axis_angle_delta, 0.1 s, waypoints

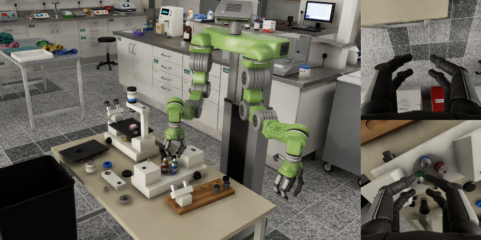R 438 32 142, 0 0 -100, 92 -39 0, 18, tips 18 -17 147, 18 16 147, -18 19 148, -18 -20 147. L 313 605 177, 0 0 -100, -99 10 0, 35, tips 18 25 147, 18 -25 147, -18 -25 147, -18 25 147. Base. Camera 1370 1241 976, -57 -72 -39, -79 62 2

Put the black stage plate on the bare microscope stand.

right position: 4.6 -6.1 5.4; rotation: 0.00 0.01 1.00 23.3; gripper: 1.7; thumb: 0.0 -0.1 0.0; index: 0.0 0.0 0.0; middle: 0.0 -0.1 -0.1; ring: 0.0 0.4 0.0
left position: 0.0 0.0 0.0; rotation: -0.30 0.23 0.93 0.8; thumb: 0.0 0.0 0.0; index: 0.0 0.0 0.0; middle: 0.0 0.0 0.0; ring: 0.0 0.0 0.0
base: 0.0 0.0 0.1
